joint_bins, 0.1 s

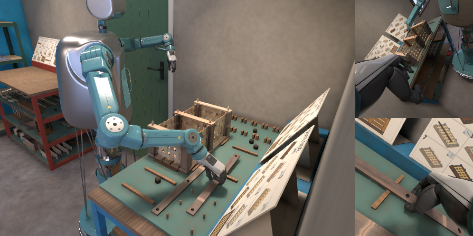R joints 18 53 -30 88 22 -53 77, 500 -451 33, 15 16 -98, 73 -68 0, 17, tips 16 24 124, 15 69 126, 6 44 74. L joints 51 77 -39 104 113 -78 -55, 401 351 280, 0 0 -100, -24 97 0, 25, tips 17 -19 107, 17 -75 107, 6 -43 74. Torso joints 373. Base. Camera 239 -1161 655, 12 90 -43, 99 -13 2

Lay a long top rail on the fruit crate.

128 128 128 128 128 128 128 39 128 125 128 128 129 128 128 128 128 128 128 128 128 128 128 128 67 128 128 128 128 128 128 128 128 128 128 128 128 128
